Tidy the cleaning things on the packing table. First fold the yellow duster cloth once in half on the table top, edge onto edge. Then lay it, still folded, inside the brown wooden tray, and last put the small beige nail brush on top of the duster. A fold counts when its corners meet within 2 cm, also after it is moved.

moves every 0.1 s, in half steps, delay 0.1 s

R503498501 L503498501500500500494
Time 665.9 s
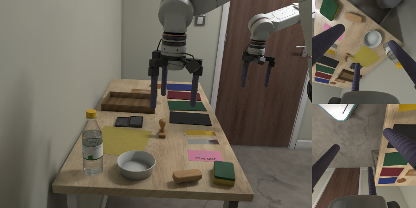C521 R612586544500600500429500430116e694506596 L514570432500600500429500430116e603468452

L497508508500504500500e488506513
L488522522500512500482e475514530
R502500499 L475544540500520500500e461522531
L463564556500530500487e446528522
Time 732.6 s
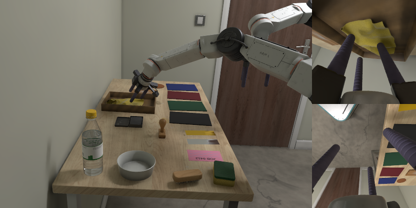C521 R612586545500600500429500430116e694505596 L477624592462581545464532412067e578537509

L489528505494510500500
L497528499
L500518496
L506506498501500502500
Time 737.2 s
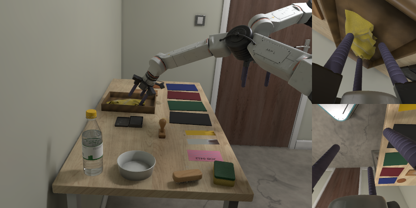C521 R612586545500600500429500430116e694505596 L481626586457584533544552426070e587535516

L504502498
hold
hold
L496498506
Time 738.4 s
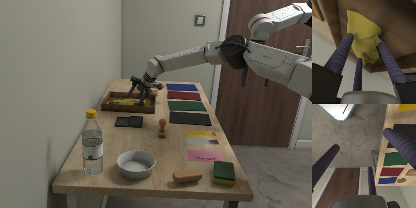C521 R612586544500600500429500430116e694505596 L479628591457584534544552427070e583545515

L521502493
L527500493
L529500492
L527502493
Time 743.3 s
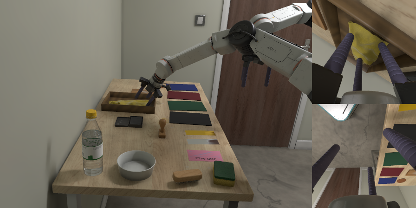C521 R612586545500600500429500430116e694505596 L490628589457584534544552427070e590531516

L500480496
L498466490
L496456484
L492456481
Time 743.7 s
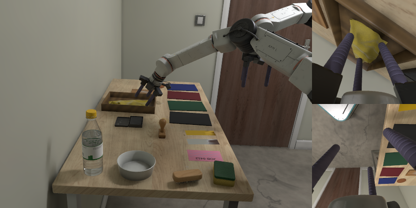C521 R612586545500600500429500430116e694506596 L489624588457584534544552427070e590528515

L493464483
L495478489
hold
hold
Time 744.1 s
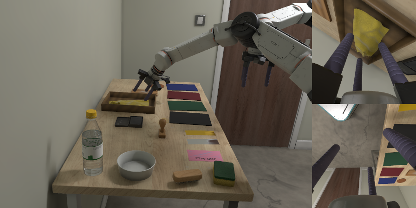C521 R612586544500600500429500430116e694506596 L488617585457584534544552427070e590523513

hold
L508486477499498498500
L513472453499494498500e507458484
L521454431498490496500e513434473
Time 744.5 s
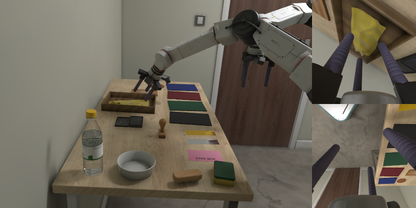C521 R612586545500600500429500430116e694505596 L489614580457584533546552428070e592517511

L526446411498488494500
L528444400497488493500
L531448392497486493503
L532458383495484493500
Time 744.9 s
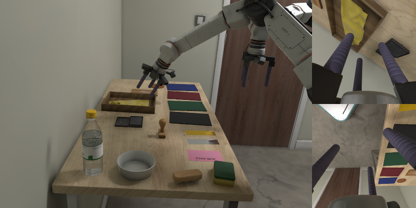C521 R612586544500600500429500430116e694505596 L495603559458586528554549432071e599499503

L534468378494482492503
L536482373494482490500
L537492368494480490500
L537496368496480491500
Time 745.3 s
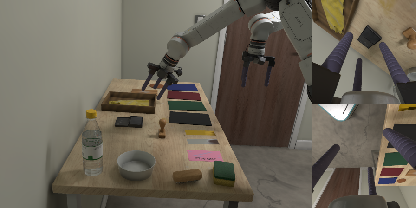C521 R612586544500600500429500430116e694506596 L503599532460590519566543438074e606486493

L537498368496480491505
L537500368494480492500
L537500368494480490500
L537500368494480490500
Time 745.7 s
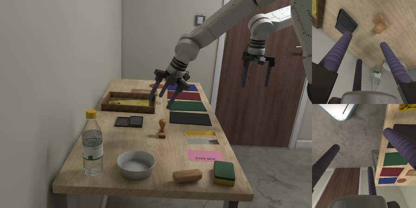C521 R612586544500600500429500430116e694506596 L509599507463592512576538446079e609479486

L537500368494480492504
L539498367494480492500
L539498367494480492500
L537498370494480492500
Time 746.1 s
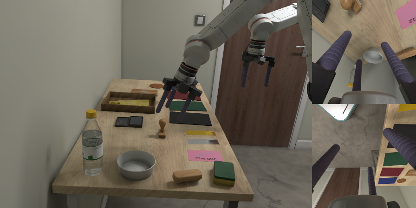C521 R612586544500600500429500430116e694506596 L517599478468595504585531457083e612474477

L537500370494480490504
L537506370494480492500
L536514373495482493500
L531532392495486493500
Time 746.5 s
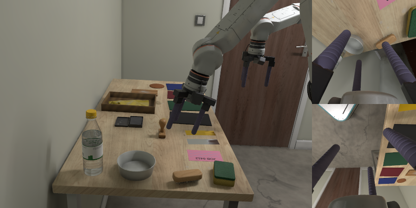C521 R612586544500600500429500430116e694506596 L526601447474597496593524470087e610469465

L525552414496490495500
L518568432
L515576446
L512564461
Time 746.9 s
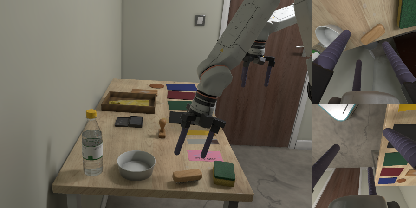C521 R612586544500600500429500430116e694506596 L530613433477597494594521474087e601470457

L510548472
L508524484
hold
hold
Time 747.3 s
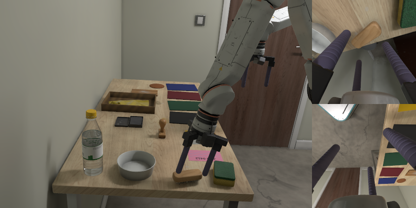C521 R612586544500600500429500430116e694506596 L532622427477597494594521474087e590473446

hold
hold
hold
L500498500
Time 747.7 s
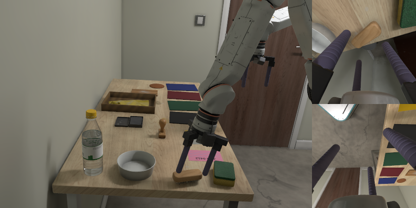C521 R612586544500600500429500430116e694506596 L532622427477597493594521474087e590473446

L501498502
hold
hold
hold
L504510498
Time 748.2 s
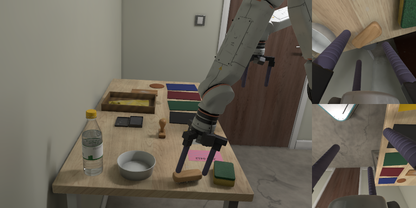C521 R612586544500600500429500430116e694506596 L531622428477597493594521474087e590473446

L504522498
L504530498500498500500
L504532498
L506530498
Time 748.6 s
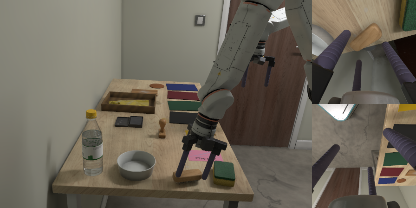C521 R612586544500600500429500430116e694506596 L532627427477597493594521474087e586475444

L506524498500500500473
L503512501
L502504506500500500460
L502502506500500500475
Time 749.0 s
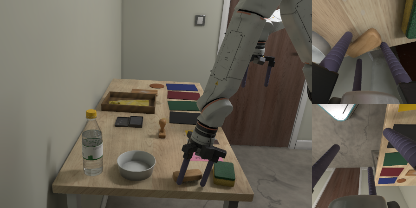C521 R612586544500600500429500430116e694506596 L532632427477597493595521475065e581478440

hold
L503502501
hold
hold
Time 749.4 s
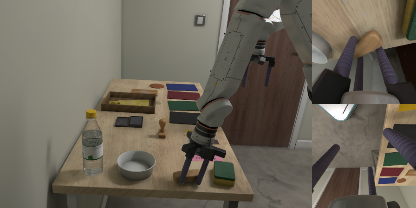C521 R612586544500600500429500430116e694506596 L532632428477597493595521475052e580479440

L502478504
L500450506
L499418509
L501398513501500502500
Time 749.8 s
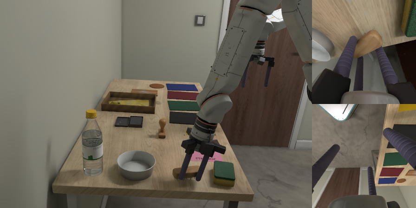C521 R612586544500600500429500430116e694506596 L531626429477597493595520475052e590474448

L497394525501502502500
L490404539500504500500
L479434571501508502500
L471464603502514504500
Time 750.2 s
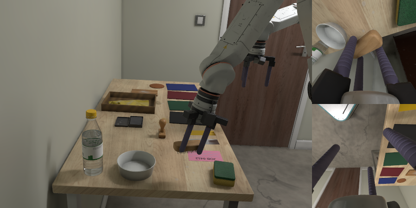C521 R612586544500600500429500430116e694506596 L530606434476597494594522473052e605469460

L467484615500516504500
L467492620502518506500
L468496623502518506500
L468498623502518506500e494518537
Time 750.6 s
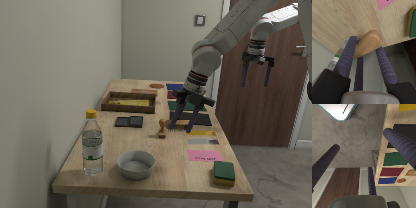C521 R612586545500600500429500430116e694506596 L522601462472596497589525461052e612473475

L468498623502518506500e490518534
L466498622503516507500
L466498622503516507500
L468496623502518506500
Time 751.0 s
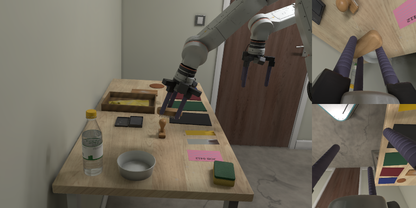C521 R612586544500600500429500430116e694505596 L515601489468595501582528451052e611478485

L468496623502518506500
L468498621502518506500e478534535
L468496621502518506500e471532529
L466496622502516506500e465534525
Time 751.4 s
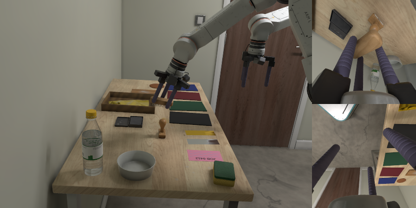C521 R612586545500600500429500430116e694506596 L509601513466594505575531441052e609483491

L468496621503516507500e463538526
L467496620503518507500
L467496620502518506500
L467496620502518506500
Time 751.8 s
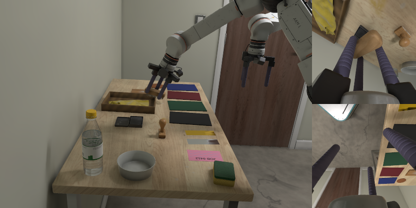C521 R612586544500600500429500430116e694506596 L502600541463592510566534433052e603491498

L468496617503516507500
L468498612503516507500
L467510598502514506500
L463526582502510504500
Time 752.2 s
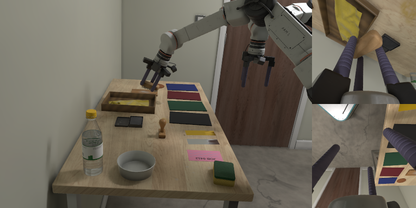C521 R612586545500600500429500430116e694505596 L494601570461591516554536424052e593509508

L461544563502508504500
L461562542
L462572524503502503500
L462574513
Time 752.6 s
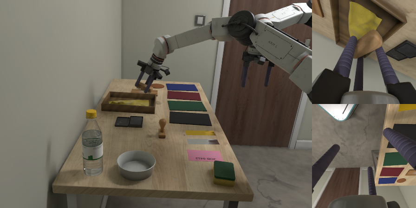C521 R612586545500600500429500430116e694505596 L487610582461590517550537422052e585524510

L468562507
L477546503
L484530502
L490522502
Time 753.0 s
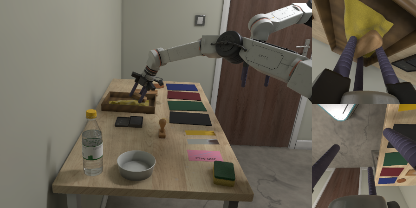C521 R612586545500600500429500430116e694505596 L480625586460590518550538422052e576544510

L495514498
hold
hold
hold
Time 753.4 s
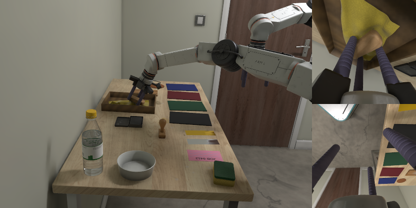C521 R612586545500600500429500430116e694505596 L478628586460590519550538422052e575547509

hold
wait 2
L507498495
hold
L507496495
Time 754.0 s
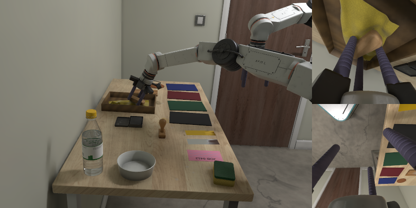C521 R612586544500600500429500430116e694505596 L479628586460590519550538422052e575547509

hold
L503496497
hold
hold
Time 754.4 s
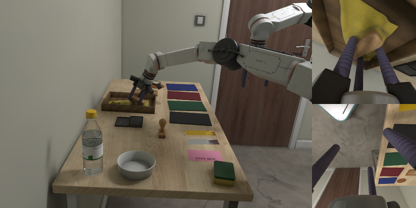C521 R612586545500600500429500430116e694505596 L479628586460590518550538422052e575546509

hold
L503500497
L503502497500500500511
hold
L505500496
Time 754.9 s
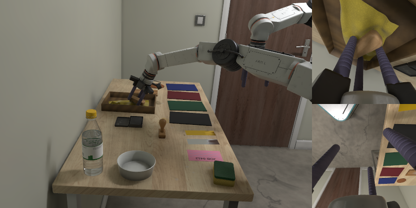C521 R612586544500600500429500430116e694505596 L479628586460590518550538422052e575547509

hold
L503496497501500502516
L503490497
L505484496
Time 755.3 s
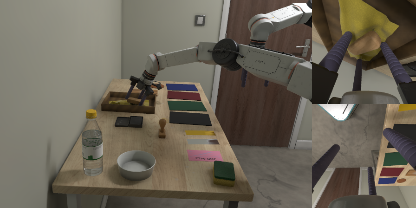C521 R612586545500600500429500430116e694505596 L479629586460590518550538422079e575547509

L512472493
L521460489
L529446486
L533438484499500498503
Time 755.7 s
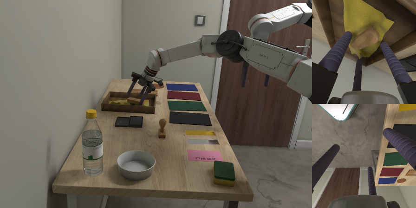C521 R612586545500600500429500430116e694505596 L481622585460590519550539422079e578538510

L531436481
L532438478500500496510
L537436470501500491500
L541432462500500489511
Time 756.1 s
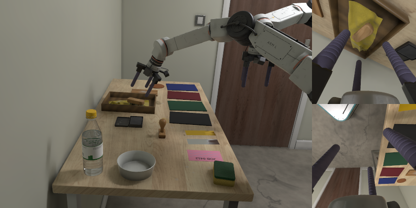C521 R612586545500600500429500430116e694505596 L488609581462590519550538422089e585522510

L544430454498498486500
L544430449499498483511
L544432449501498482500e512444465
L542436450501498482504e510450466
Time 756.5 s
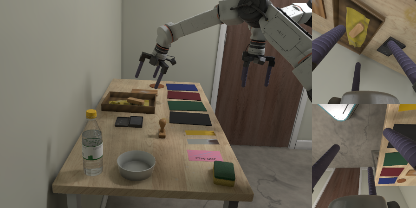C521 R612586545500600500429500430116e694506596 L497593571471594519555533423111e591505503

L533450460500498485500
L524464473500500489500
L513482484500500494500
hold
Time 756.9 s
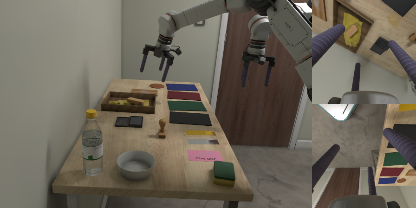C521 R612586544500600500429500430116e694505596 L504584563479596520558528424115e594494496

hold
hold
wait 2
L500496500
hold
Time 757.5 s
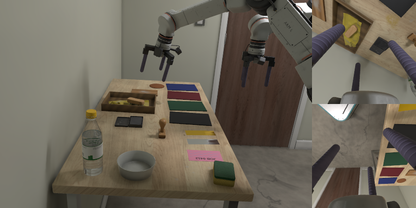C521 R612586544500600500429500430116e694505596 L504584563480596519558528424115e594494495

hold
hold
hold
hold
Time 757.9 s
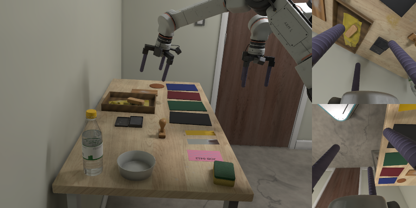C521 R612586545500600500429500430116e694505596 L504584563480596519558528424115e593494495

hold
hold
hold
hold
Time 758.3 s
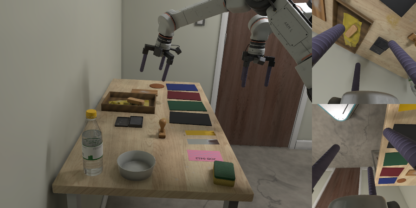C521 R612586545500600500429500430116e694505596 L504584563480596519558528424115e593494495

done
